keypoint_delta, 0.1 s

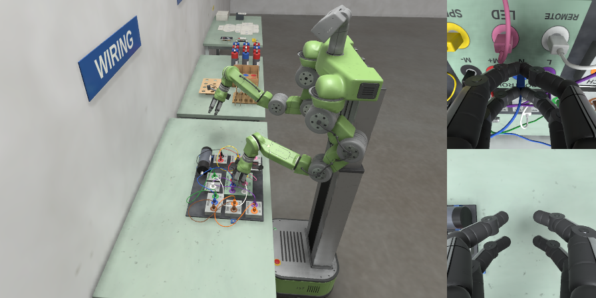R -60 906 1623, -40 92 3, 8 0 100, 29, tips 18 -23 147, 18 23 147, -18 23 147, -18 -23 147. L 67 1059 1178, -32 95 3, -8 0 -100, 0, tips 18 3 145, 18 -6 147, -18 -8 147, -18 7 147. Base. Camera 1925, 0 59 81, 100 0 0

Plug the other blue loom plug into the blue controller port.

R499500500502500505501500496t500500500i500500500m500500500r500500500 L500511499502500499502500499t500463470i500552447m500552450r500449448 B500500500
